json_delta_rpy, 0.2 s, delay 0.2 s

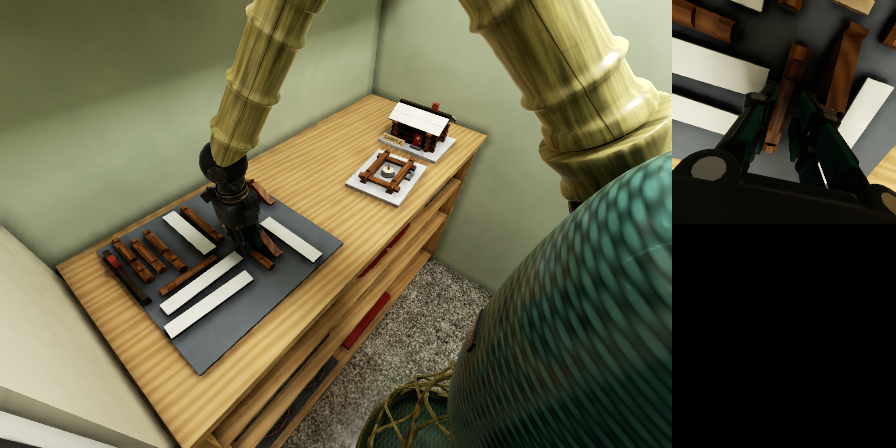R 701 -58 64, 0 -1 -100, -15 -99 1, 23. Base. Camera 285 261 639, 33 -61 -73, -87 -50 3

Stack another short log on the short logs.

{"arm": {"position": {"x": -0.1, "y": 0.2, "z": -9.5}}}
